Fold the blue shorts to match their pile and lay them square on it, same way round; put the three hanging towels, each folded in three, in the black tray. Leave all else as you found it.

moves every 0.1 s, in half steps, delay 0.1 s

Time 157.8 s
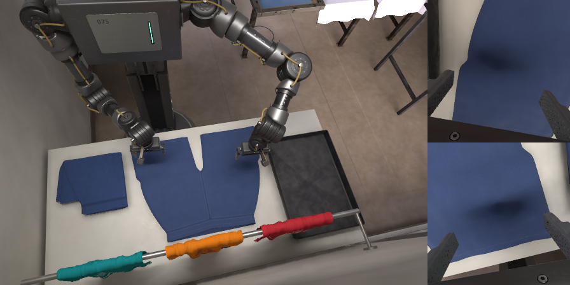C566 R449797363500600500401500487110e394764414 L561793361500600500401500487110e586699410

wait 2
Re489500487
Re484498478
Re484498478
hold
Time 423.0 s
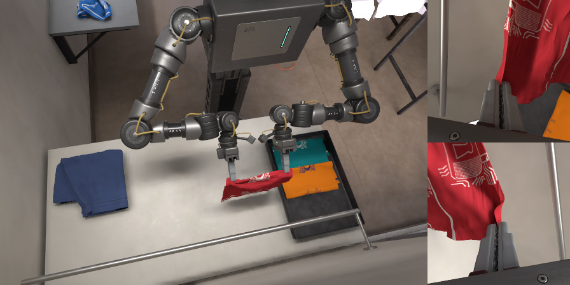C566 R536749321517552416505415448002e452716351 L587749330517551416495586551002e655720384

R532484494494504497500 L533484487494506497500
R534490495497504497500 L535490488
R535494497497504497500 L538494488499504499500
R540494498497506497500 L542498489499504499500
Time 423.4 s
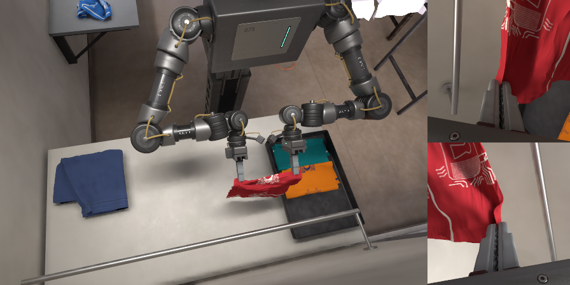C566 R543746320514548414502412452002e460718348 L594745327515548413498588548002e663715385

R544496499498506496500 L546496490497506497500
R548496500 L551494492498506496500
R552496501499504499500 L552496493498506496500
R554496503497506497500 L553496491498506496500
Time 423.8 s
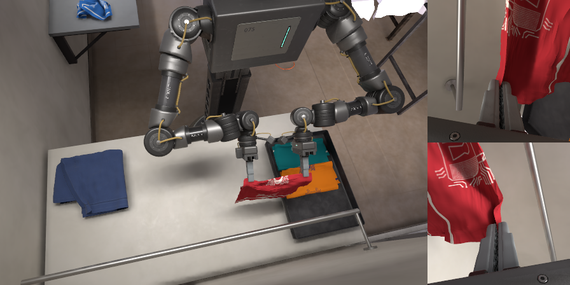C566 R552745319513547412498412453002e471721347 L603745325512546412502588547002e672708388

R555496504498506496500 L553496491498506496500
R553496504498506496500 L552500493500506497500
R553498504498506496500 L551500494500506497500
R548498503 L551502494e484366473
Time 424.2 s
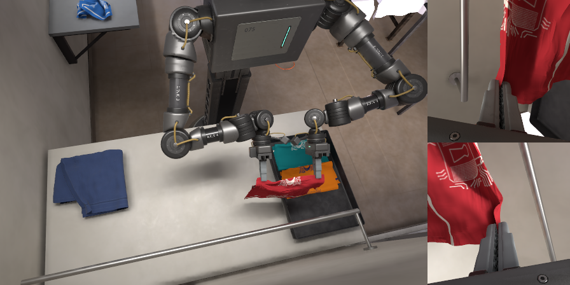C566 R564744320509545411494411454002e485723346 L615744323509545411506589545002e678688386

R548498503500504497500 L556504497501504496500e482394481
R550496504500504497500 L558500498e505448510
R551496506498506496500 L556496497498504496500e533494529
R550496504 L552498496497504497500e545518540
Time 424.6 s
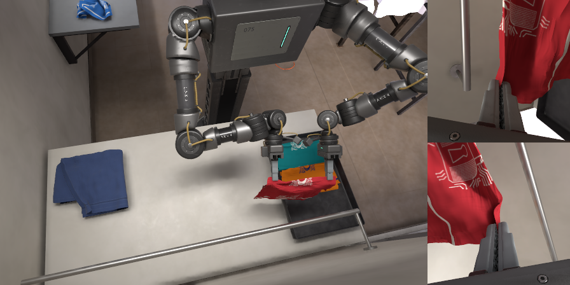C566 R574744321507545411491411455002e497723346 L625744322507545411509588546002e676666383

R544498505499504499500e544494505 L545496495497504497500e542518540
R536500502499504499500e540490504 L537496495499504499500e542518543
R528498501500504497500e534490504 L530496497499504499500e539520543
R524500503 L524498497e532518534
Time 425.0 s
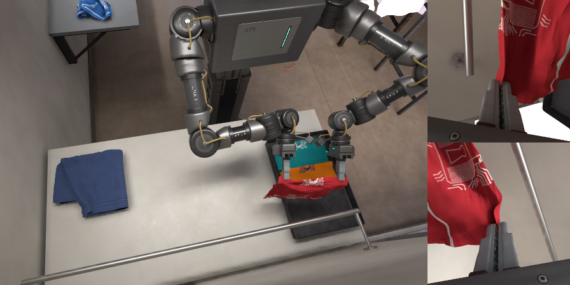C566 R584743321505544410488411456002e507721347 L635744321506544410512589544002e686669391

R519498503 L518498498499502499500e521516527
R511500502499500499500 L511500499e512510516
Le505504507
hold
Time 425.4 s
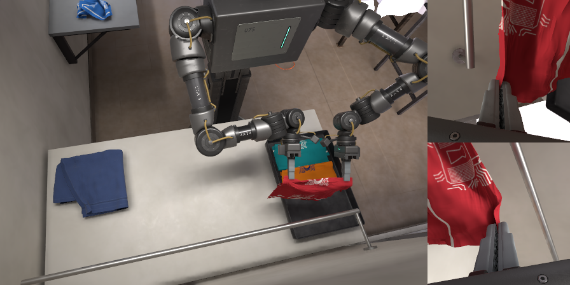C566 R588743322505544410487411456002e511721348 L639744321504543410513589544002e690672397

hold
hold
hold
hold
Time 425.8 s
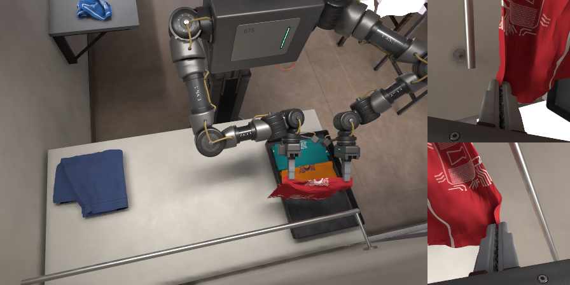C566 R588743322505544410486411456002e512721348 L639743321504543410513589544002e691672397

L501500501
hold
hold
L500498500
B500500503
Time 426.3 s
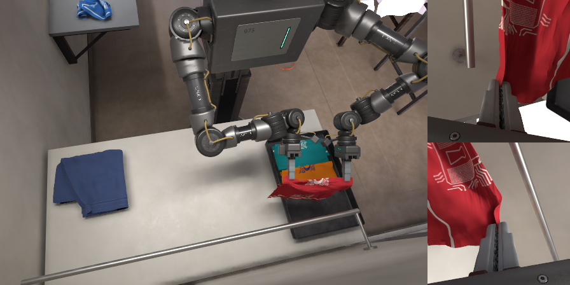C566 R588743322505544410487411456002e512722348 L640743321504543410513589544002e691672397

B500500514
B500500531
R503498503 L503500503 B500500547
L506500506500500500500 B500500556
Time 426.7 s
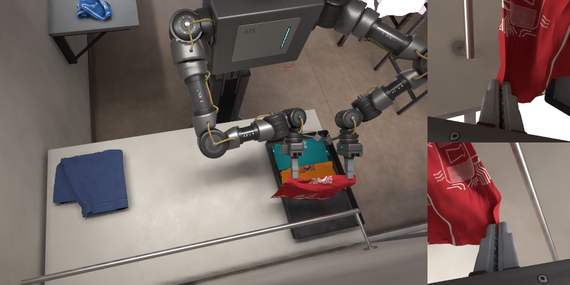C566 R593743323509544410488411455002e516722346 L645743325508544410511589544002e693672403

R506498503 L505500506 B500500555
B500500545
B499500527
R492500496 L494498495
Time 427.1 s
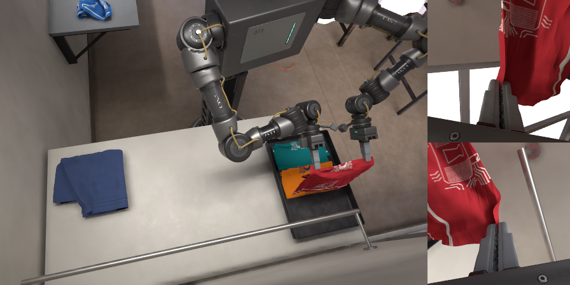C566 R615743333523543413496411455002e535721343 L666744343522544413504589545002e700672427

L493498493
R493500497
hold
hold
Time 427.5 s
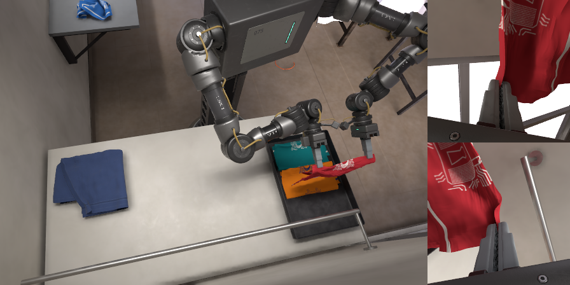C566 R616743333524544413496411454002e536721343 L666743344524544413504589546002e700672430

hold
hold
hold
hold
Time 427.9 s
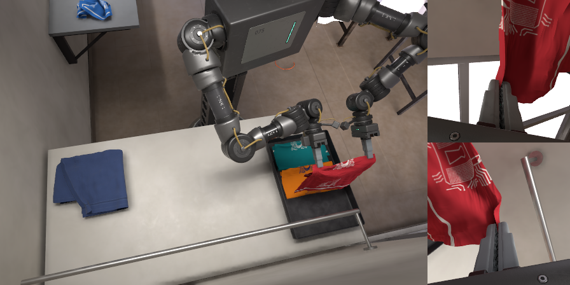C566 R616743334524544413496411454002e536722343 L667743344524544413504589546002e700672430

hold
hold
hold
hold
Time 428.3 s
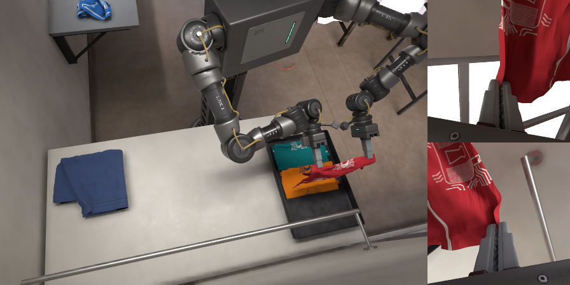C566 R616743334524544413496411454002e536722343 L667743344524544413504589546002e700672430

hold
hold
hold
hold
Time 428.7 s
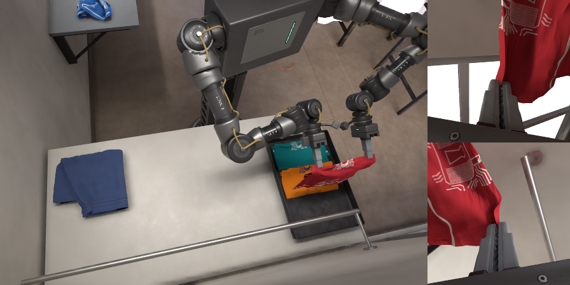C566 R616743334524544413496411454002e536722343 L667743344524544413504589546002e700672430

hold
hold
hold
hold
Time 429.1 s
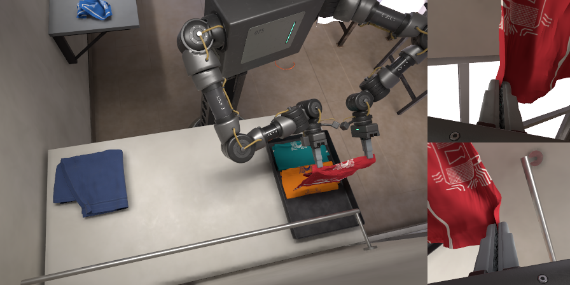C566 R616743334524544413496411454002e536722343 L667743344524544413504589546002e700672430

hold
hold
hold
hold
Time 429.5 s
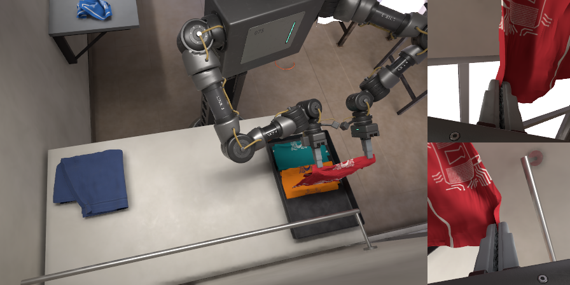C566 R616743334524544413496411454002e536722343 L667743344524544413504589546002e700672430

hold
hold
hold
hold
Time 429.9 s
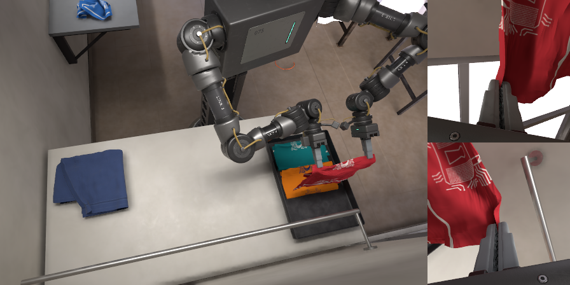C566 R616743334524544413496411454002e536722343 L667743344524544413504589546002e700672430

hold
hold
hold
hold
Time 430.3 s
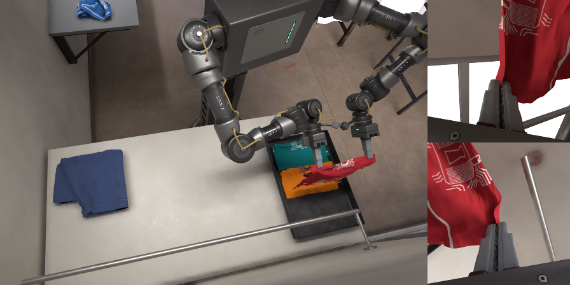C566 R616743334524544413496411454002e536722343 L667743344524544413504589546002e700672430

hold
hold
hold
hold
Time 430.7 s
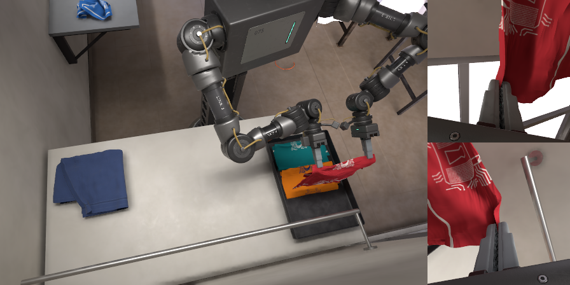C566 R616743334524544413496411454002e536722343 L667743344524544413504589546002e700672430

R498506501 L498506501
R498514501501500502500 L497512502e502522503
R500520503 L498518504501500502500e507530510
R499522506501500502500 L499522506e504530509
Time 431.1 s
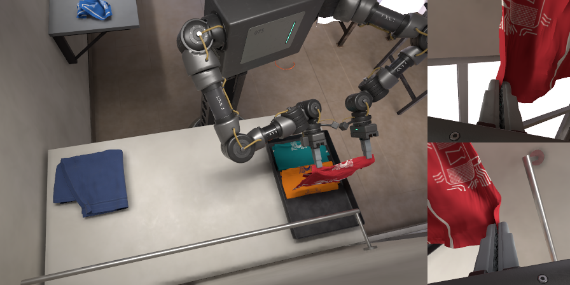C566 R616745334524544413497411454002e536722343 L666745344524544413504589546002e700674430

R499524508501500502500 L499524506501500502500e503532510
R497526507502500503500 L499526506503500500500e501528509
R498526504 L498524504e500526510
R500526503504500502500 L498524501502500503500e501526509
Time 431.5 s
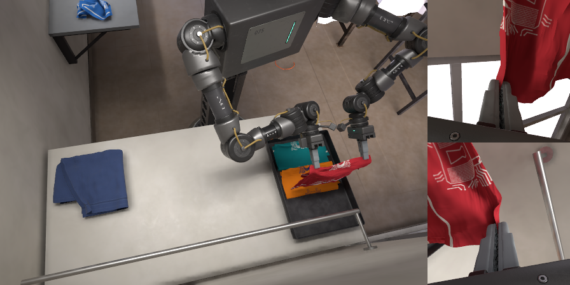C566 R616750335523545414498412453002e536723344 L666750345523545414502588547002e701680432

R500524497504500502500 L500522497502498503500e500524507
R500524493504500502500 L503524493505498504500e500518503
R502522486503500505500 L502524486505500504500e498518501
R503520480505498504500 L503522480503500505500e498520504
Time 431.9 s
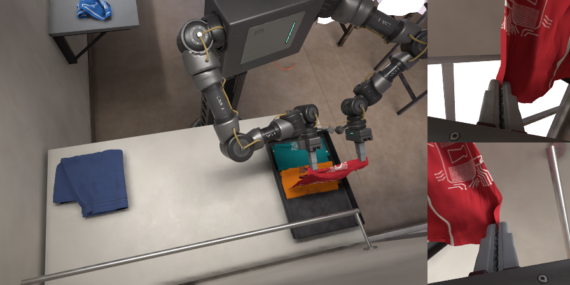C566 R616755335523548415499413451002e535725345 L666755345523548415500587549002e701685433

R504518478505498504500 L504518478503500505500e496518498
R503516476503500505500 L504516478503500505500e495512493
R504514478502500503500 L504512478e495504489
R505510477502500503500 L504508478504500502500e495502489
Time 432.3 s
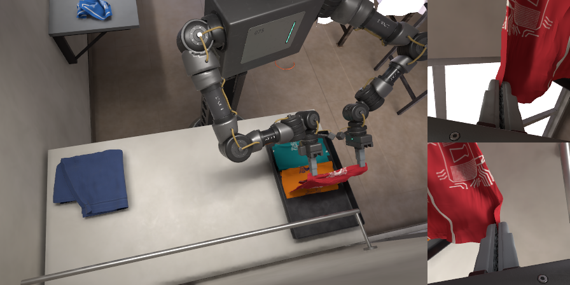C566 R617759330521551417503415448002e534726345 L667759340521551417497586551002e700689433

R504506475 L505506477e495502489
R504504475501500502500 L504506475502500503500e493498483
R505504472501500502500 L505504472
R505504472 L506502471
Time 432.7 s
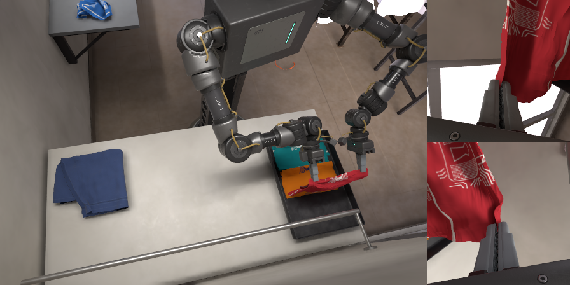C566 R618761325521552417504415447002e534726345 L668761335520553417496585553002e699689430

R505504472501500502500 L505504472501500502500
R505504472502500503500 L505506472502500503500
R505506472 L506504474
R504508475501498502500 L506506474501498502500
